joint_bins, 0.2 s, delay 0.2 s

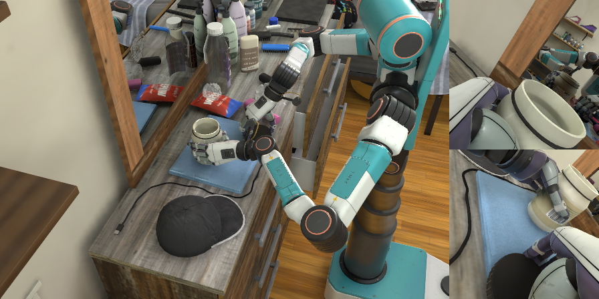R joints 74 25 -78 119 48 -75 46, 438 83 921, 0 0 -100, 71 71 0, 80, tips 17 0 123, 21 95 122, 4 95 123, -13 90 119, -28 91 104. L joints 33 62 -47 125 -10 -53 157, 576 218 977, 74 -60 -29, -63 -78 -1, 90, tips 15 8 122, 21 -101 120, 4 -93 123, -12 -95 120, -28 -93 103. Torso joints 371. Camera 98 1247 1995, 27 -68 -69, -94 -33 -5

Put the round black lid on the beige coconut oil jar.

133 128 132 128 137 126 123 179 128 128 128 128 128 128 128 128 128 128 128 128 128 128 128 128 128 128 128 128 128 128 205 128 128 128 128 128 128 128 128 128 128 128 128 128 128 128 128
